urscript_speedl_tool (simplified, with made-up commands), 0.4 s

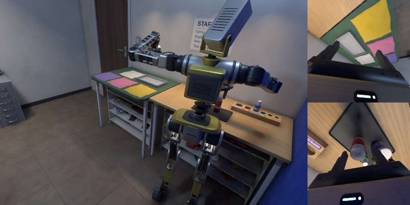R 570 519 1120, 0 100 0, -92 0 -38, 71. L 13 308 1415, -2 95 31, -100 0 -8, 110. Base. Camera 1451, 3 47 88, 100 -6 0

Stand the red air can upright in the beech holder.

right: speedl(in_tool([-0.001, 0.001, 0.107, 0.00, 0.00, 0.00]), a=5)
right: rq_move(91)
left: speedl(in_tool([0.000, 0.000, 0.000, 0.00, 0.00, 0.00]), a=5)
left: rq_move(0)
set_base([0.000, 0.000, 0.000])
